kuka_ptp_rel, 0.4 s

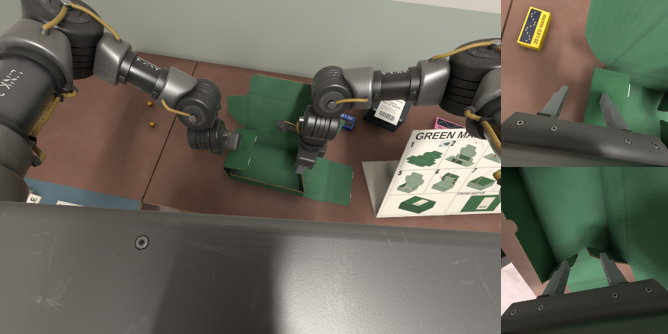R joints 74 19 -107 103 -71 -20 95, 432 -133 85, 2 0 -100, 98 -22 2, 57. L joints 81 14 -123 110 -53 -47 -11, 482 98 99, 46 -10 -88, -19 -98 1, 61. Torso joints 850. Base. Camera 109 4 743, 41 3 -91, 6 -100 0

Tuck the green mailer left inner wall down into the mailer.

R: PTP_REL {A1 -0.17, A2 0.64, A3 1.62, A4 -6.09, A5 -0.05, A6 11.00, A7 -7.20}
R: GRIP(59.8)
L: PTP_REL {A1 0.03, A2 -0.05, A3 0.05, A4 -0.19, A5 -0.01, A6 0.22, A7 -0.10}
L: GRIP(60.8)
